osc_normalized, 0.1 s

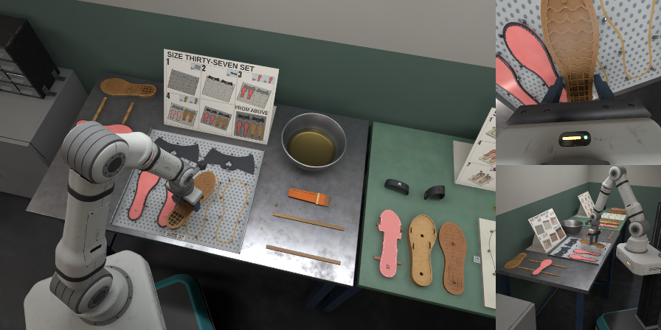R 269 -310 922, 0 1 -100, -83 -56 -1, 60. Base. Camera -272 -312 2105, 45 -18 -88, -37 -93 0

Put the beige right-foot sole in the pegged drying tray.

[-0.073, -0.125, -0.001, 0.001, 0.006, 0.097, 0.13, 0.000, 0.000, 0.000]
